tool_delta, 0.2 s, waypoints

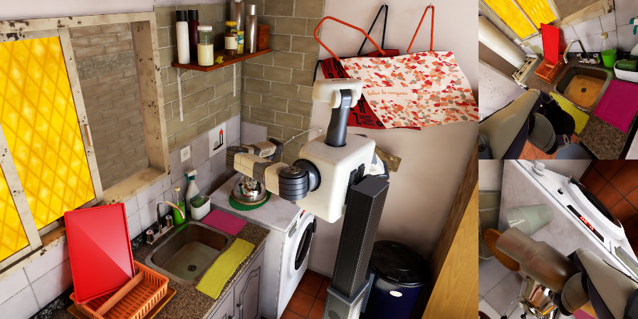R 351 1096 1722, -85 -1 52, 9 98 17, 14, tips 15 23 121, 20 57 123, 7 47 123, -12 53 120, -27 73 109. L 93 896 1447, 0 100 0, 83 0 55, 46, tips 16 -15 124, 20 -75 125, 3 -76 125, -12 -68 121, -28 -83 110. Base. Camera 1211, 1 46 89, 100 -1 0

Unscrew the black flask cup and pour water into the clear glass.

R501496500500500502486t504541484i500479492m499491495r500498499l500498500 L499500500500500500485t501465490i499522494m501514496r501501500l500500500 B500500500
